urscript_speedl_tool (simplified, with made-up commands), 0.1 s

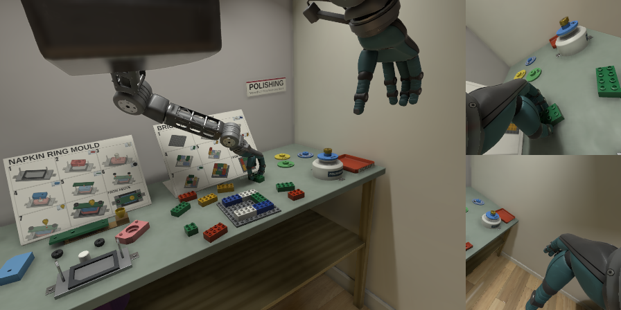R 261 76 452, 0 100 0, 87 0 50, 96, tips 15 -12 123, 21 106 124, 4 106 125, -13 107 122. L 59 407 934, 1 100 0, -73 1 -69, 31, tips 15 -22 124, 24 -67 125, 6 -68 125, -10 -40 66. Base. Camera 430, -3 32 95, 100 9 0

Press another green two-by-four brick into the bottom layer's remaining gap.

right: speedl(in_tool([0.000, 0.000, 0.000, 0.00, 0.00, 0.00]), a=5)
right: rq_move(0)
right: set_thumb([0.000, 0.000, 0.000])
right: set_index([0.000, 0.000, 0.000])
right: set_middle([0.000, 0.000, 0.000])
right: set_ring([0.000, 0.000, 0.000])
left: speedl(in_tool([0.000, 0.000, 0.000, 0.00, 0.00, 0.00]), a=5)
left: rq_move(217)
left: set_thumb([0.009, -0.065, -0.011])
left: set_index([0.000, 0.028, -0.013])
left: set_middle([0.000, 0.028, -0.012])
left: set_ring([0.000, 0.000, 0.000])
set_base([0.000, 0.000, 0.00])
